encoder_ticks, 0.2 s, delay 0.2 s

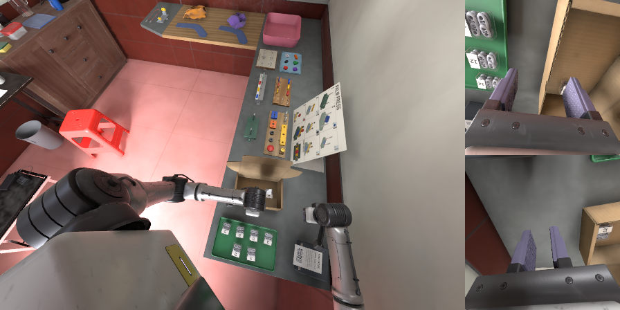R joints 30 25 -49 96 38 -98 8, 471 -148 917, 0 0 -100, -63 78 -1, 24. L joints 10 15 -49 110 18 -100 0, 332 49 882, 5 -5 -100, 80 60 1, 68. Torso joints 502. Base. Camera 201 45 1629, 29 31 -90, 74 -67 0
2392,2333,1493,3141,2485,932,2135,24,2160,2224,1487,3305,2248,907,2049,68,502,0,0,2048

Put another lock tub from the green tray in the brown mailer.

2392,2333,1493,3141,2485,932,2135,24,2049,2281,1426,3418,2183,917,2084,68,502,0,0,2048
